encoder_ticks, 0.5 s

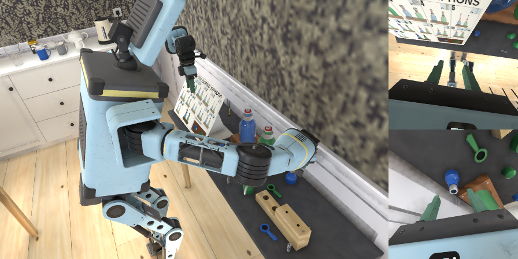R joints 104 50 -104 72 108 -53 133, 598 -339 109, 18 32 -93, -87 49 0, 65. L joints 127 40 -90 126 -74 92 -100, 363 141 330, 0 0 -100, -10 -100 0, 46. Torso joints 450. Base. Camera -18 -924 941, 26 75 -61, 91 -40 -11
3232,2616,860,2867,3281,1442,3565,65,3498,2507,1025,3480,1207,3089,913,46,450,0,0,2048

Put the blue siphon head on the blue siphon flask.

3196,2585,842,2850,3251,1506,3645,65,3498,2507,1025,3480,1206,3089,912,46,450,0,0,2048
